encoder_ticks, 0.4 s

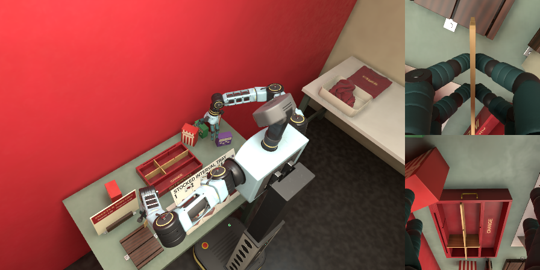R joints 78 37 -95 92 -93 68 55, 487 -95 197, 0 22 -98, -100 0 0, 112, tips 19 -66 131, 19 66 131, -19 66 131, -19 -66 131. L joints 58 104 -96 120 -104 55 45, 274 451 147, 0 0 -100, 91 42 0, 0, tips 19 7 130, 19 -6 130, -19 -6 131, -19 7 130. Torso joints 895. Base. Camera -266 738 1548, 43 -45 -78, -64 -76 9
2933,2465,967,3095,990,2820,2671,112,19,-66,131,19,66,131,-19,66,131,-19,-66,131,2712,3229,951,3418,865,2669,2563,0,19,7,130,19,-6,130,-19,-6,131,-19,7,130,895,0,0,2048

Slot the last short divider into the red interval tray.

2932,2465,966,3096,989,2819,2671,112,19,-66,131,19,66,131,-19,66,131,-19,-66,131,2745,3003,996,3372,821,2776,2955,0,19,-23,109,19,34,95,-19,34,94,-19,-33,96,895,0,0,2048
